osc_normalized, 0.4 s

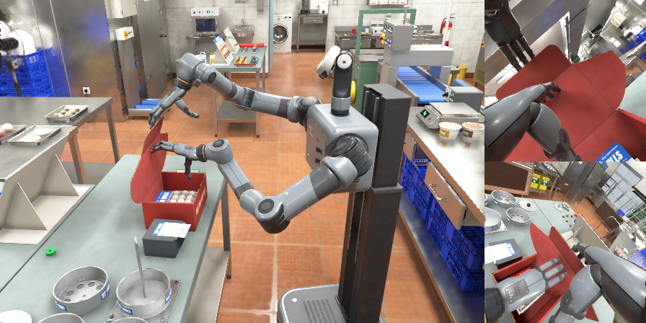R 622 -142 367, -12 -3 -99, 98 16 -13, 96, tips 17 -36 107, 32 133 104, 6 131 107, -21 131 104. L 654 -123 210, 64 -16 -75, -71 27 -65, 96, tips 17 37 106, 32 -130 106, 6 -130 108, -20 -129 104. Base. Camera 527 1230 852, -10 -90 -43, -99 12 -2

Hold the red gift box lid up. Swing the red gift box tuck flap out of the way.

[-0.230, 0.051, -0.151, 0.000, 0.000, 0.000, -1.00, 0.000, 0.000, 0.000, -0.001, -0.016, 0.009, 0.000, 0.000, 0.000, 0.000, 0.000, 0.000, -0.015, 0.005, -0.045, 0.000, 0.000, 0.000, -1.00, 0.000, 0.000, 0.000, 0.000, 0.000, 0.000, 0.000, 0.000, 0.000, 0.003, -0.006, -0.001, 0.000, 0.000, 0.000]
